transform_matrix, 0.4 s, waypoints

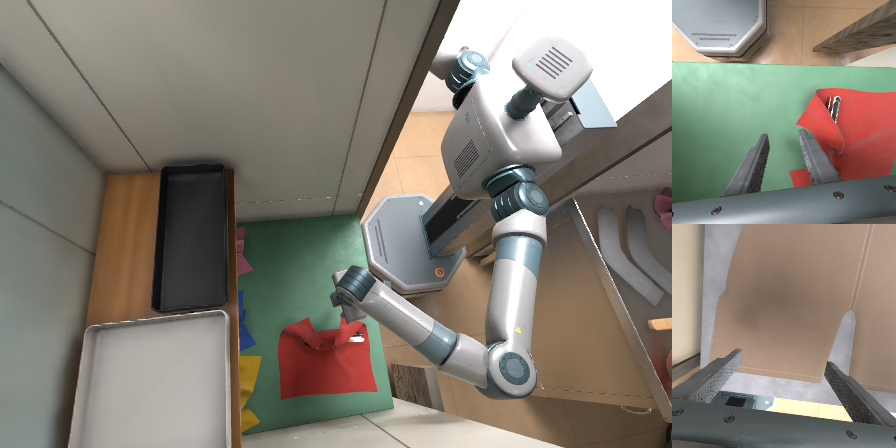R 492 -239 930, 0 0 -100, 0 -100 0, 128. L 544 400 875, -1 0 -100, -18 98 0, 46. Base. Camera 697 551 1850, -16 -38 -91, -98 14 12
right matrix: 1.000 0.000 -0.003 0.492 0.000 -1.000 -0.001 -0.239 -0.003 0.001 -1.000 0.930; gripper: 0.128
left matrix: -0.984 -0.175 -0.008 0.544 -0.175 0.985 -0.003 0.400 0.008 -0.002 -1.000 0.875; gripper: 0.046
base: 0.000 0.000 0.000

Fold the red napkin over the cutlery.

right matrix: 1.000 0.000 -0.001 0.492 0.000 -1.000 0.000 -0.239 -0.001 0.000 -1.000 0.930
left matrix: -0.825 -0.566 -0.008 0.539 -0.566 0.825 -0.008 0.413 0.011 -0.002 -1.000 0.865
